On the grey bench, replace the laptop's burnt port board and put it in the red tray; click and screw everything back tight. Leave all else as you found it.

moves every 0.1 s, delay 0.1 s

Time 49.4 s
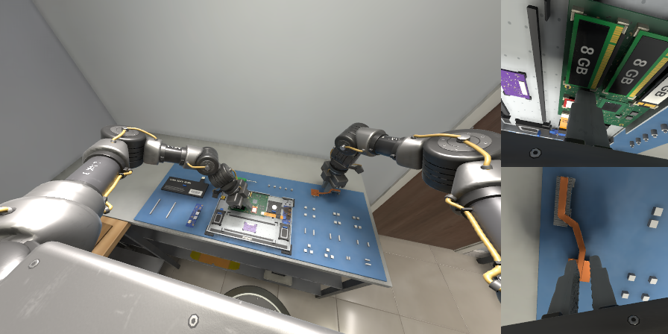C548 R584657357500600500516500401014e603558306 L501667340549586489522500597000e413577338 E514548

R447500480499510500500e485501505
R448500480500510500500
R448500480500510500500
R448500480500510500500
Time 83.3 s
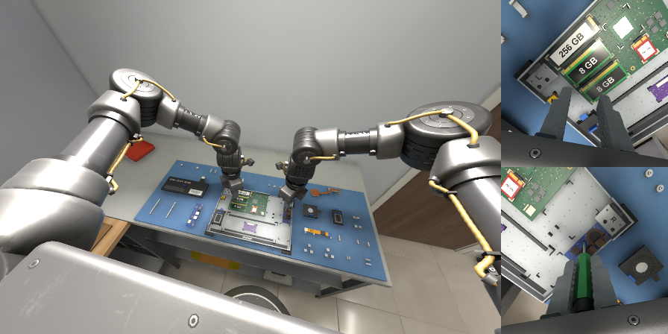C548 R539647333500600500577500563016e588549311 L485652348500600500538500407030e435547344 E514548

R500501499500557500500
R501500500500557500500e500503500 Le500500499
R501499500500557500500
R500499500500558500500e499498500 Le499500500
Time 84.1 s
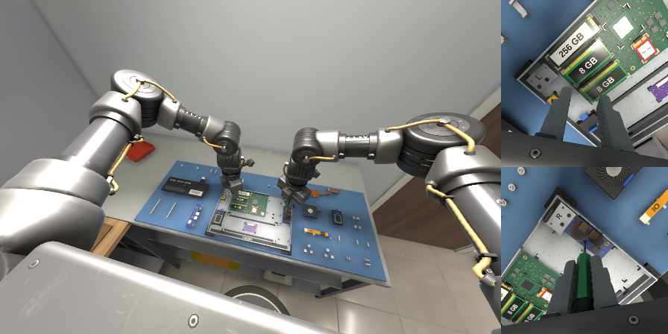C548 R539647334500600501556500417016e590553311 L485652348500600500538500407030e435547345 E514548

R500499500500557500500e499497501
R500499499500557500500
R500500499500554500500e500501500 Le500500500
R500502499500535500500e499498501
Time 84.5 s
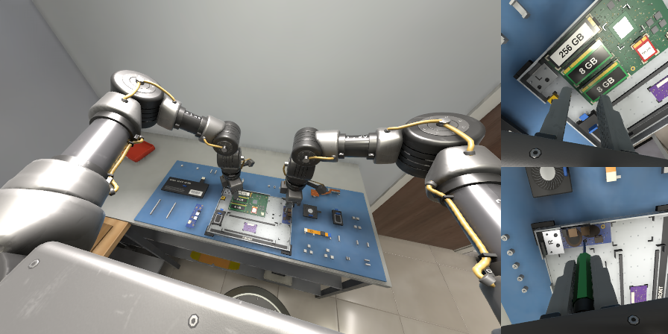C548 R539647333500600500477500403016e590554311 L485652348500600500538500407030e435547345 E514548

R500502500500513500500
R500502500e498496501
R500502500
R500502500500500500500
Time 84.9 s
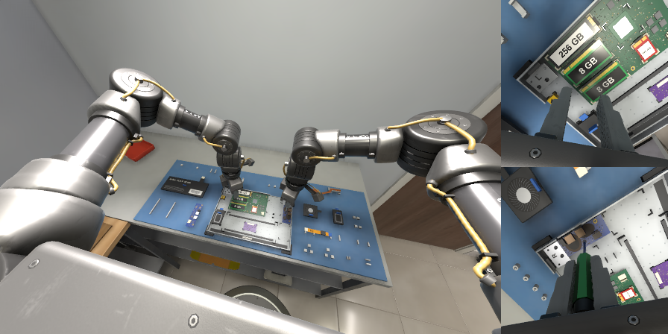C548 R539647333500600500448500414016e589552311 L485652348500600500538500407030e435546344 E514548

hold
hold
R500502500500492500500
R500502500500482500500
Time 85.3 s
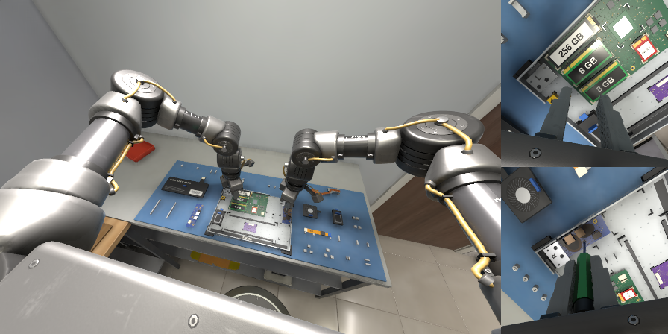C548 R539648333500600500448500415016e589552311 L485652348500600500538500407030e435547345 E514548

R500503500500466500500
R500503500500452500500
R500503500500444500500e494488501
R500503500500441500500
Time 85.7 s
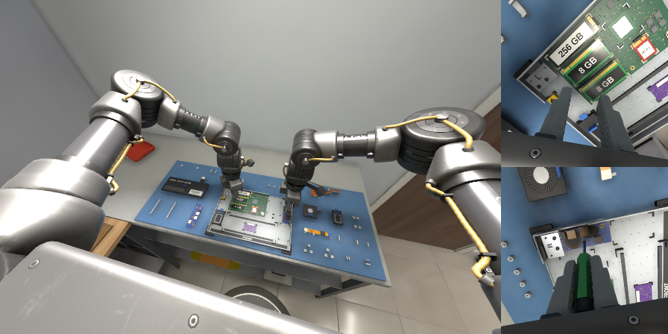C548 R539648334500600500489500401016e588550312 L485652348500600500538500407030e435547345 E514548

R500503500500441500500
R500503500500442500500e490487501
R500503500500442500500
R500503500500442500500
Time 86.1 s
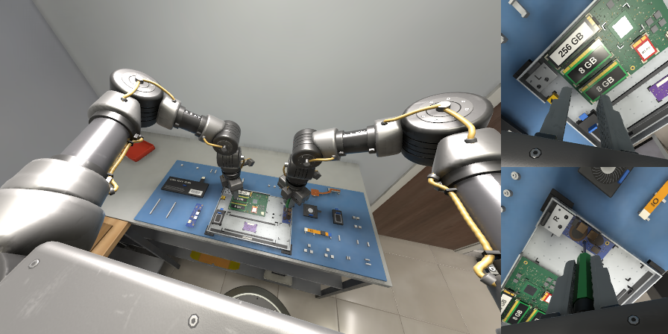C548 R539648334500600500567500426016e585544312 L485652348500600500538500407030e435546345 E514548

R500503500500441500500
R500503500500441500500e495494500
R499503500500441500500
R499503500500442500500e500500500
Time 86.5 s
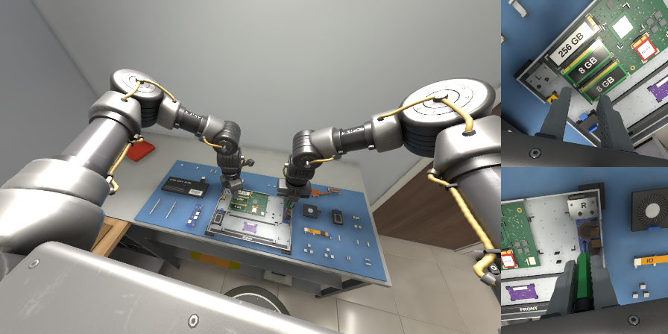C548 R539648334500600500600500499016e582539312 L485652348500600500538500407030e435546345 E514548

R500503500500442500500
R500503500500441501500e503502500
R500503500500442501500e503502500
R499503499500441500500e503503500
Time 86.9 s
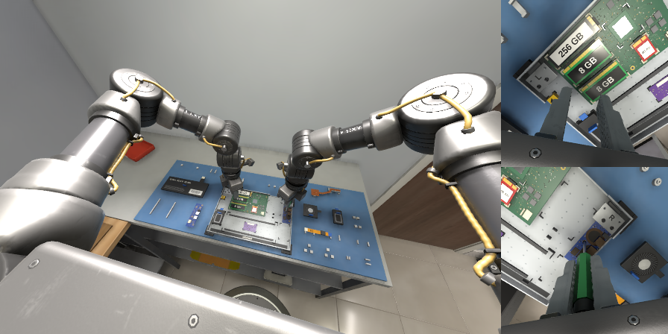C548 R539648334500600500568500573016e581538312 L485652348500600500538500407030e435546345 E514548

R499503499500441500500
R500503500500442500500e502501500
R500503500500441501500e505504500
R500503500500442500500e503502500
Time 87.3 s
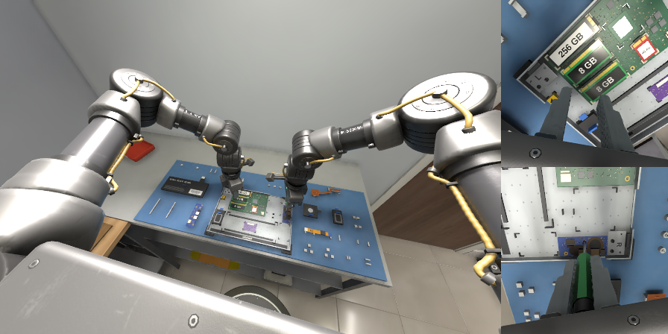C548 R539648334500600500491500600016e581538312 L485652348500600500538500407030e435546345 E514548

R500503500500441500500
R500503500500445500500
R500503500500464500500
hold
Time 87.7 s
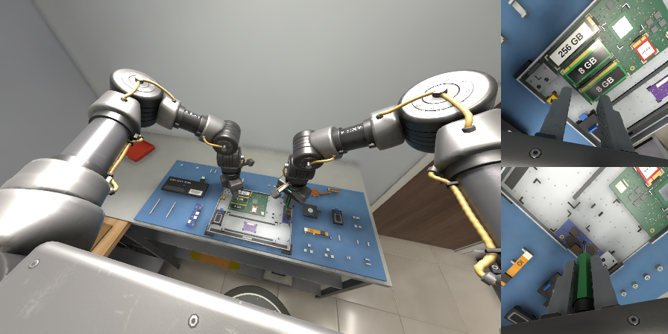C548 R539648334500600500422500562016e580536312 L485652348500600500538500407030e435546345 E514548

hold
hold
R500499500500507500500
R500496500500517500500
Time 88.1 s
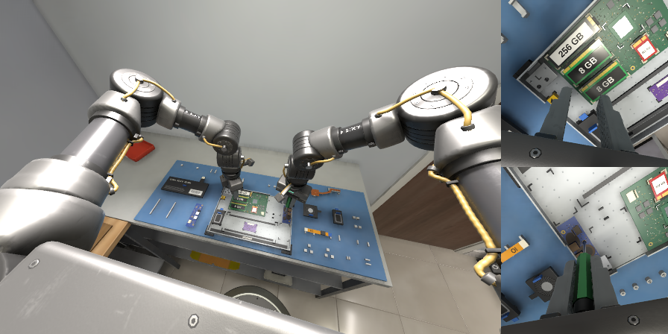C548 R539648334500600500415500552016e579535312 L485652348500600500538500407030e435546345 E514548

R499496500500534500500
R499498499500548500500
R500500499500555500500
R501500500500557500500
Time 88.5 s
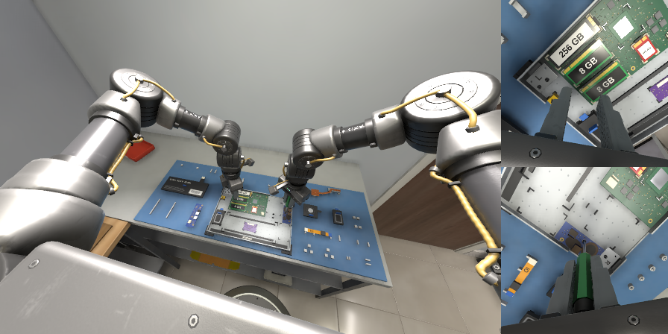C548 R539647333500600500446500584016e581538312 L485652348500600500538500407030e435546344 E514548

R500500500500558500500
R500500501500558500500
R500500500500558500500
R500500500500558500500e506510500
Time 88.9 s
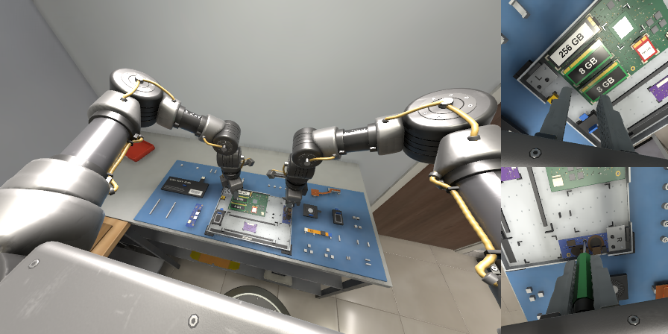C548 R539647333500600500526500597016e585544312 L485652348500600500538500407030e435546344 E514548

R500500500500557500500
R500500500500557500500
R500500500500558500500
R501500500500558500500
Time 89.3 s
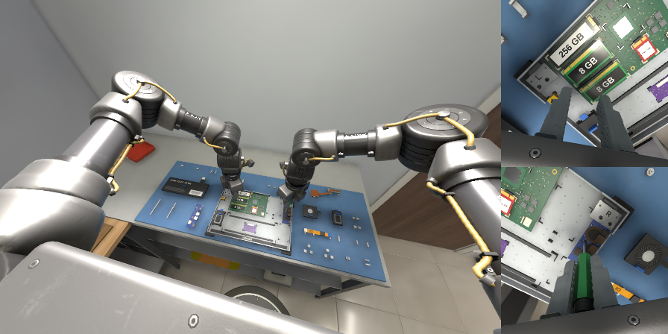C548 R539648334500600500589500546016e588550312 L485653348500600500538500407030e435547345 E514548

R501500500500557500500
R500500500500558499500e499500500 Le501500500
R499500499500557500500e498495501
R499499499500557500500e499495500
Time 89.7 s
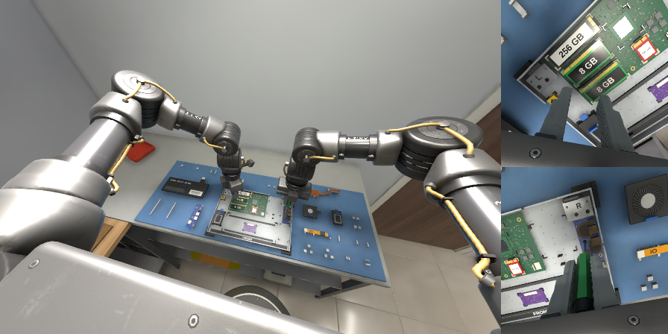C548 R539647334500600500594500465016e589554311 L485653348500600500538500407030e435547344 E514548

R501499500500557500500
R501500500500557500500e500499501
R501501499500558500500e500500500
R499499500500558500500e498497501
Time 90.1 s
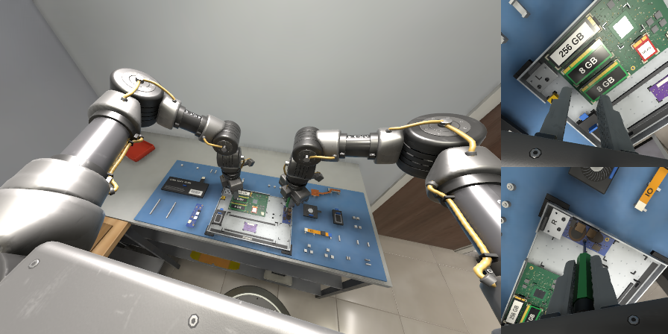C548 R539647334500600501528501404016e589552311 L485652348500600500538500407030e435546344 E514548

R499500499499557500500e499501501
R500500500500554500500
R501502499500534500500
R501502500500514500500
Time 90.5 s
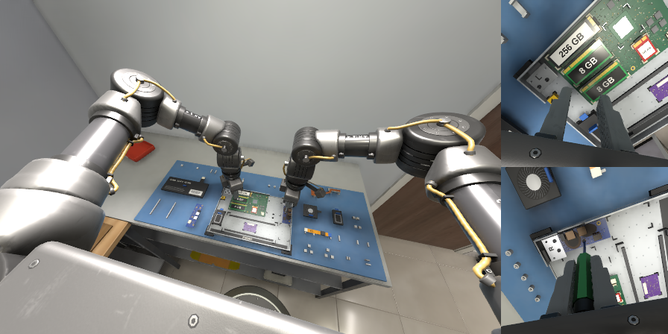C548 R539647333500600500459500409016e590554311 L485652348500600500538500407030e435546345 E514548

R500503500
R499503500
hold
hold
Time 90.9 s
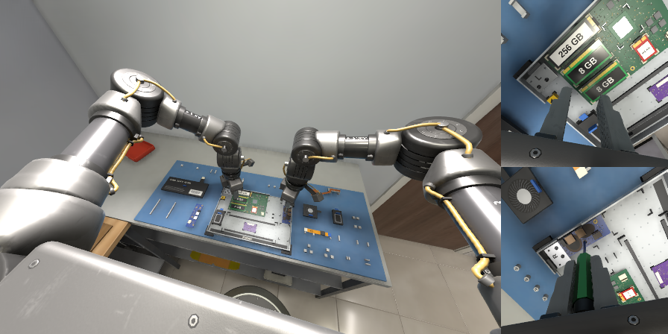C548 R539648334500600500447500415016e590555311 L485652348500600500538500407030e435546345 E514548

hold
R500501500
R499500500
R499501500
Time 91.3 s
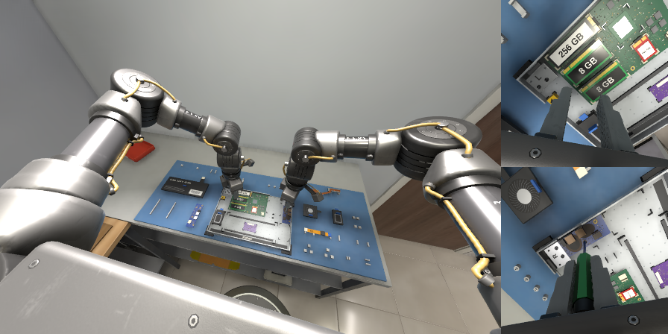C548 R539647334500600500448500415016e590555311 L485652348500600500538500407030e435546345 E514548

R499503500
hold
hold
hold
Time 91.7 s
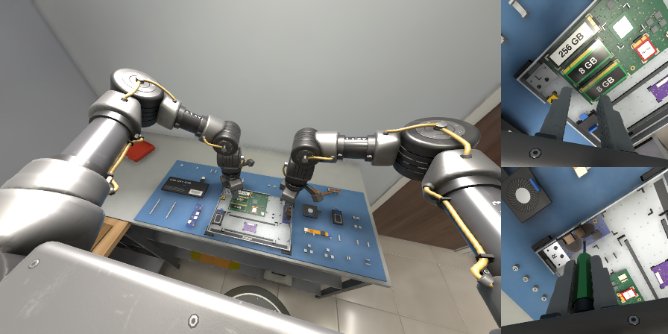C548 R539648334500600500448500415016e590555311 L485652348500600500538500407030e435546345 E514548

R500502500500492501500
R500502500500482501500e500494500
R500502500500465500500
R500502500500451500500
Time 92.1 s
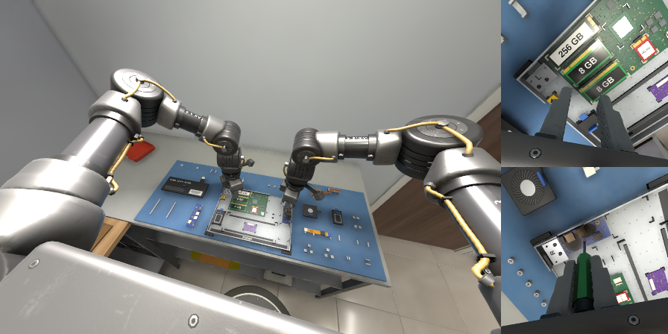C548 R539648334500600500463500407016e590554311 L485652348500600500538500407030e435546345 E514548

R500503500500443500500
R500503500500442500500e493488501
R500502500500442500500
R500502500500441500500
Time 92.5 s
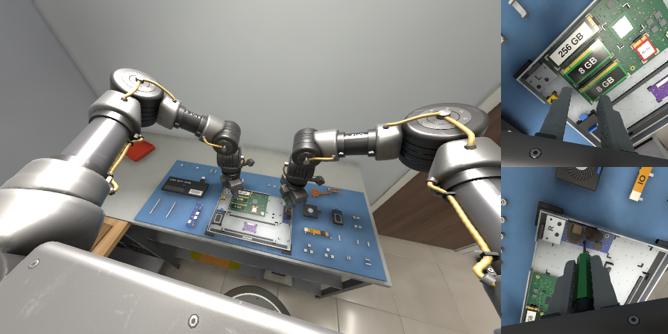C548 R539647334500600500540500408016e588548312 L485651348500600500538500407030e435546345 E514548

R500502500500441500500e492487501
R500502500500441500500
R500503500500442500500
R500503500500442500500e491486500
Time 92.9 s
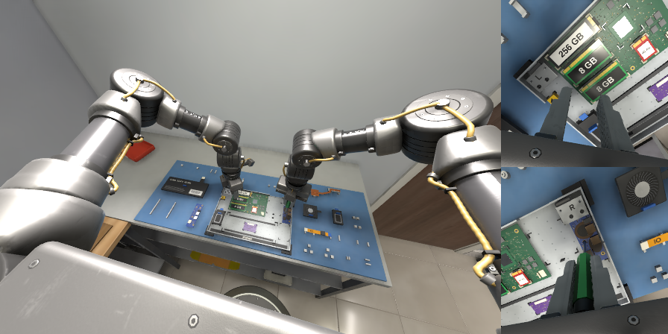C548 R539648334500600500595500469016e585543312 L485652348500600500538500407030e435546345 E514548

R500503500500442501500
R500503500500442500500e496494500
R499502500500442500500e497501501
R500502500500442500500e502502500
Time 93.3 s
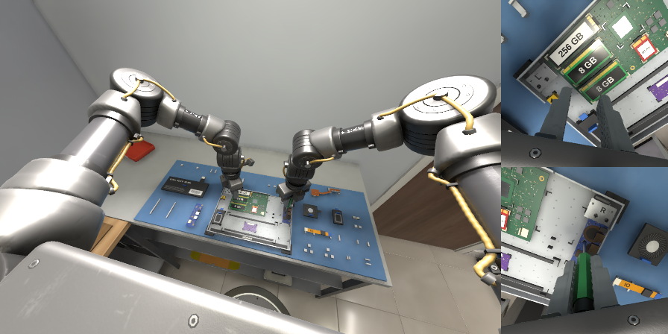C548 R539648334500600500587500549016e581538312 L485652348500600500538500407030e435546345 E514548

R500502500500442501500
R500502500500442501500e501501500
R500503500500442500500e503503500
R500503500500442500500e502502500
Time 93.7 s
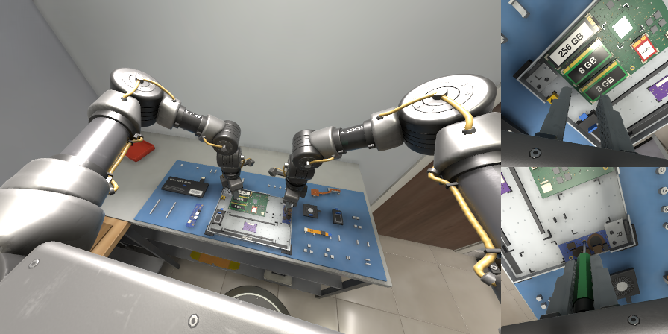C548 R539648334500600500512500599016e581538312 L485652348500600500538500407030e435546345 E514548

R500502500500442501500e501502500
R500502499500442501500e501500500
R500502499500442500500
R500502499500445500500
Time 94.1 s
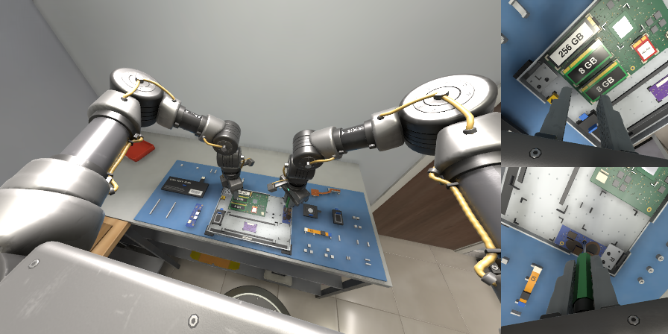C548 R539648334500600500443500582016e581538312 L485652348500600500538500407030e435546345 E514548

R500502500500464500500
hold
hold
hold
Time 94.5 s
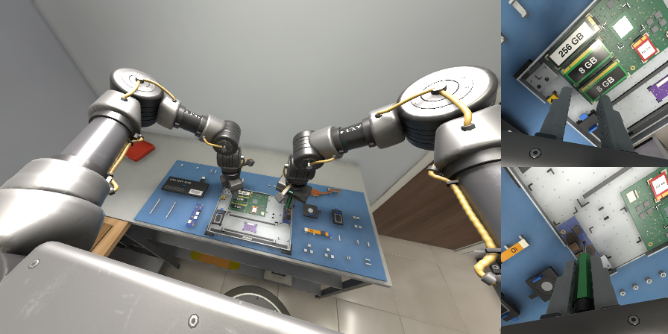C548 R539648334500600501415500552016e579535312 L485652348500600500538500407030e435546345 E514548

R500499500499507500500
R499496500500518500500
R499496500500534500500
R500498500500549500500
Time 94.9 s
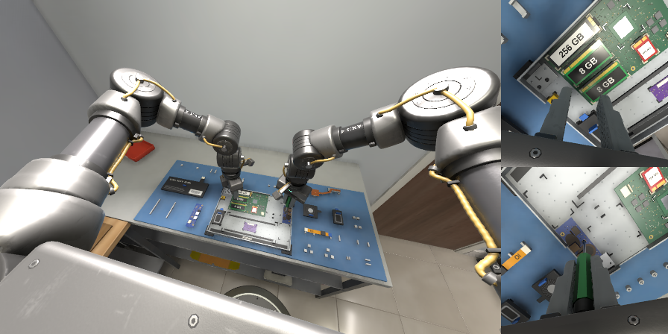C548 R539647333500600500431500572016e580536311 L485652348500600500538500407030e435546344 E514548

R500500499500556500500
R500500500500557500500
R500500500500557500500
R501499500500557500500
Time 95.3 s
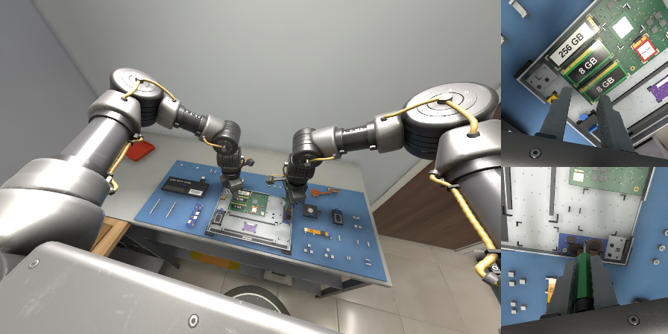C548 R539647333500600500495500600016e583541312 L485652348500600500538500407030e435546344 E514548

R500500500500557500500
R500500500500557500500e506510500
R500500500500558500500
R500500500500558500500
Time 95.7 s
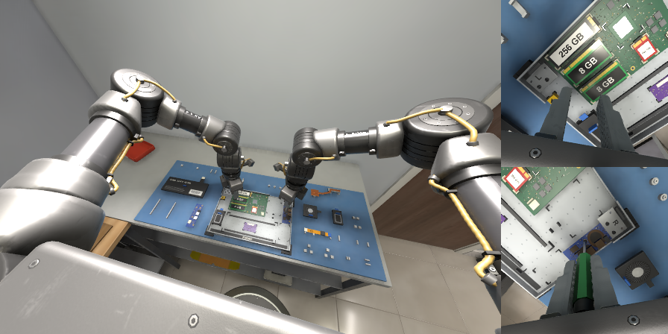C548 R539647334500600500570500571016e587547312 L485653348500600500538500407030e435547344 E514548

R500501500500557500500
R500500500500557500500
R501500500500557500500
R501500500500557500500
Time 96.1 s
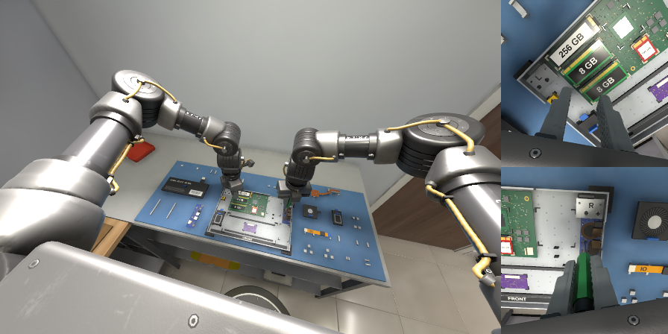C548 R539648333499600500600501496016e589553311 L485653348500600500538500407030e435547344 E514548

R500500500499557500500e498496501
R499499500499558500500e495487502
R499498500500558499500
R500499499500558499500e499499501
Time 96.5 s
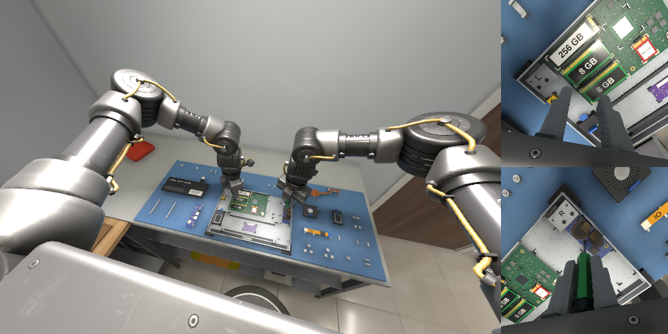C548 R539647334500600500565500424016e589553311 L485652348500600500538500407030e435546344 E514548

R501501499500558500500e500500500 Le499500500
R501500500500557500500e500498500 Le501500500
R500500500500557500500e501500500 Le502500500
R500500500500553500500
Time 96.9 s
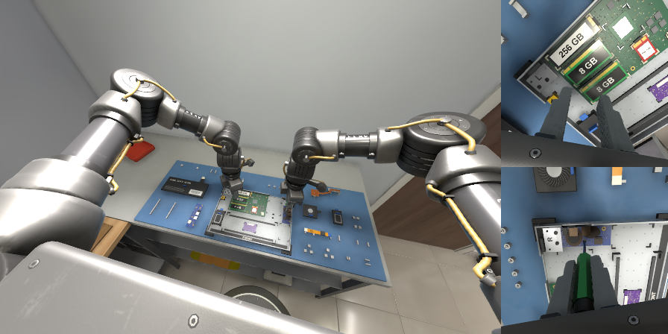C548 R539647334500600500477500403016e589552311 L485652348500600500538500407030e435546344 E514548

R500501499500535500500
R500502499
R500503500
R500503500500500500500
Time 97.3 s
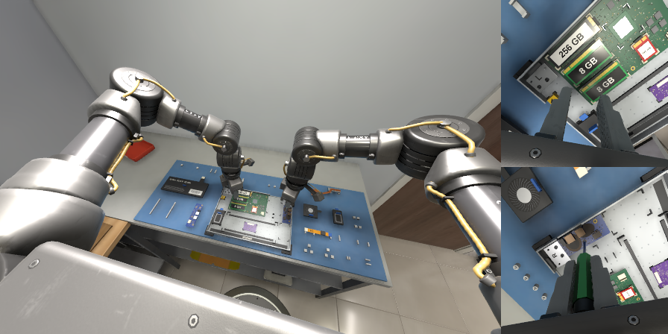C548 R539647333500600500448500414016e590554311 L485652348500600500538500407030e435546344 E514548

hold
hold
hold
hold
R500502500500492500500
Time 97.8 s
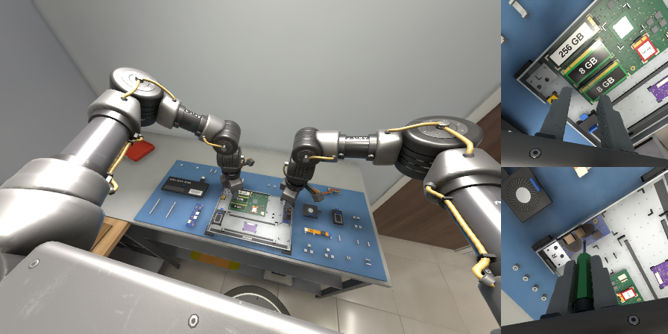C548 R539647333500600500448500414016e590554311 L485652348500600500538500407030e435546344 E514548

R500502500500482500500e497495502
R500502500500466500500
R500503500500452500500
R500503500500444500500
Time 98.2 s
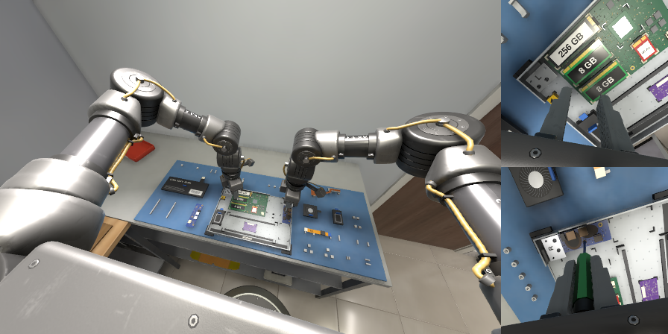C548 R539648334500600500480500402016e589553312 L485652348500600500538500407030e435546345 E514548

R500503500500442500500e493486501
R500503500500442500500
R500503500500442500500
R500503500500442500500
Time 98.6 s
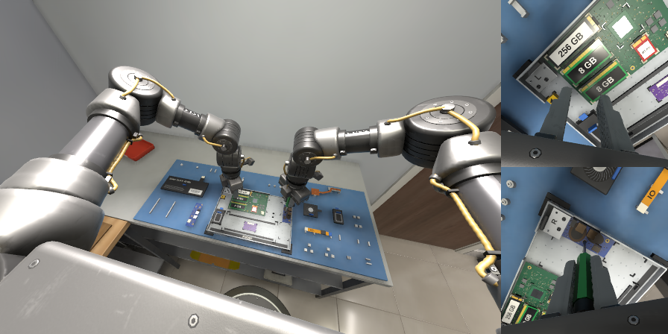C548 R539646334500600500559500419016e587546312 L485650348500600500538500407030e435545345 E514548

R500503500500442500500e492486501
R500503500500441500500
R499503500500441500500
R499503500500441500500
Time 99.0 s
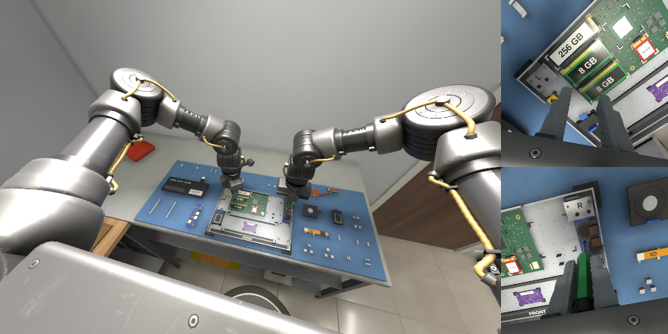C548 R539648334500600500599500489016e584542312 L485652348500600500538500407030e435546345 E514548

R500503500500442500500e495494500
R500503500500441500500e499498500
R500503500500441501500e502501500
R500503500500442501500e500499500
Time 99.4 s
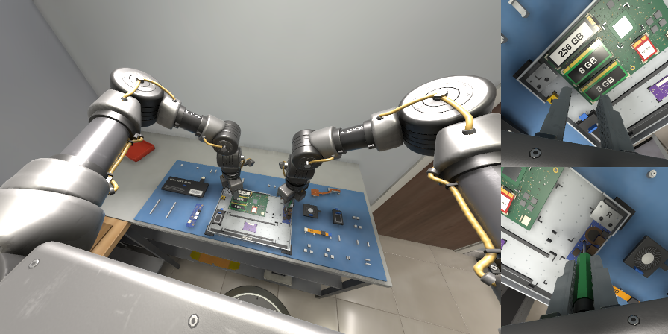C548 R539648334500600500575500566016e581538312 L485652348500600500538500407030e435546345 E514548

R500503500500442500500e501501500
R499503500500441500500e502503500
R500503500500442500500e502502500
R500503500500442501500e502501500
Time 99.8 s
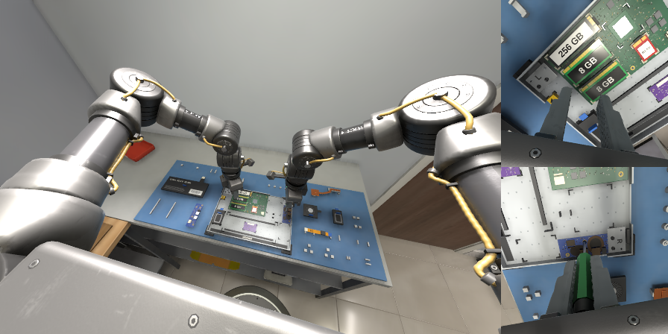C548 R539647334500600500502500600016e581538312 L485652348500600500538500407030e435546345 E514548

R500502499500442501500e501500500
R500503499500442500500
R500503500500445500500
R500503500500464500500
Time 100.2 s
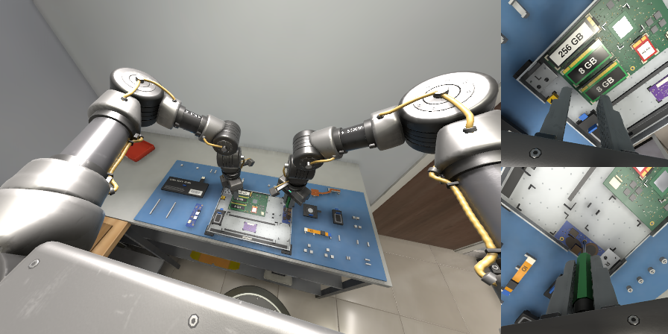C548 R539648334500600500428500569016e580537312 L485652348500600500538500407030e435546345 E514548

R500503500500486500500
hold
hold
R499499500500507500500
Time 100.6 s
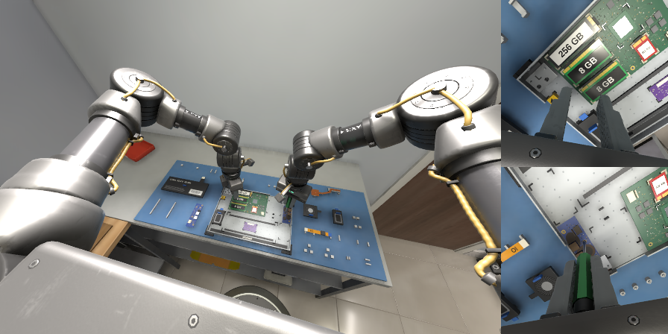C548 R539648334500600500415500552016e579535312 L485652348500600500538500407030e435546345 E514548

R499496500500518500500
R499496500499534500500
R500498500500548500500
R500500500500555500500
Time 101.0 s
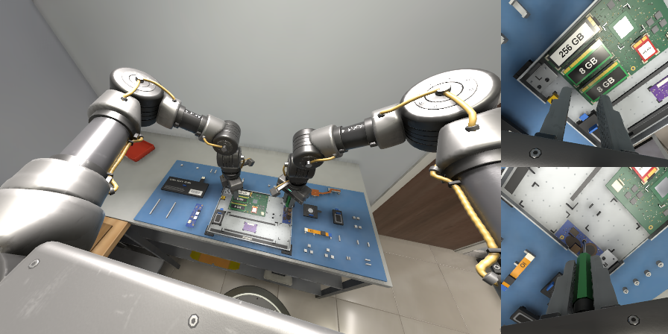C548 R539646333500600500438500578016e580536312 L485652348500600500538500407030e435546344 E514548

R501500500500557500500
R500500500500558500500
R500500500500558500500
R500500500500557500500e505511500
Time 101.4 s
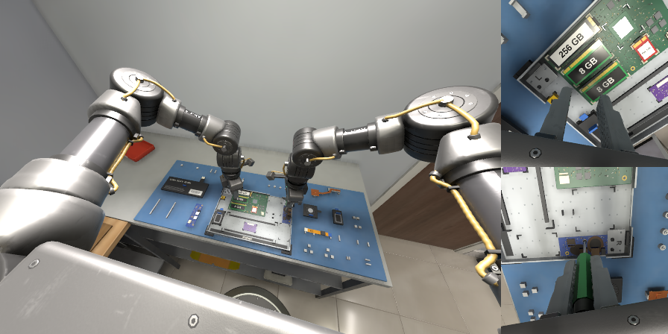C548 R539646333500600500515500599016e585542312 L485652348500600500538500407030e435546344 E514548

R500500500500558500500
R500500500500557500500
R500500500500558500500
R500499500500557500500
